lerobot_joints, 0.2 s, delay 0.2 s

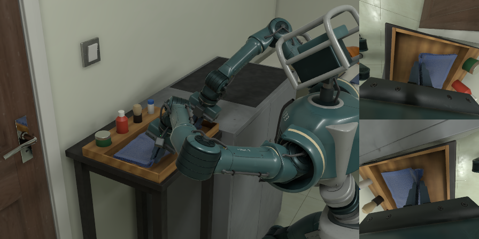R joints 133 6 -120 100 -73 59 -6, 462 20 32, 40 1 -92, -92 -2 -40, 6. L joints 134 60 -124 120 92 -73 147, 456 265 34, 38 1 -92, 92 1 38, 5. Torso joints 259. Base. Camera -233 1228 767, 47 -76 -45, -85 -53 0
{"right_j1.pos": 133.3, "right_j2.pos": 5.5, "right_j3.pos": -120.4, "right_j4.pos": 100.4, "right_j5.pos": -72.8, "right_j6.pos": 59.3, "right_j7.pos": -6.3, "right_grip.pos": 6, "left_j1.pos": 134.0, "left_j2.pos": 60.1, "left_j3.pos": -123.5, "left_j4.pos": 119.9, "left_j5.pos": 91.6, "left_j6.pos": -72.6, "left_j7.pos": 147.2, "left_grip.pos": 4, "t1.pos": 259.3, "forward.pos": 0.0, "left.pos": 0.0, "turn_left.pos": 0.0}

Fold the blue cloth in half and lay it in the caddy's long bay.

{"right_j1.pos": 133.5, "right_j2.pos": 5.5, "right_j3.pos": -120.5, "right_j4.pos": 101.3, "right_j5.pos": -73.1, "right_j6.pos": 58.9, "right_j7.pos": -5.4, "right_grip.pos": 5, "left_j1.pos": 132.7, "left_j2.pos": 61.2, "left_j3.pos": -122.2, "left_j4.pos": 120.9, "left_j5.pos": 90.6, "left_j6.pos": -73.4, "left_j7.pos": 147.7, "left_grip.pos": 0, "t1.pos": 258.9, "forward.pos": 0.0, "left.pos": -0.1, "turn_left.pos": 0.0}
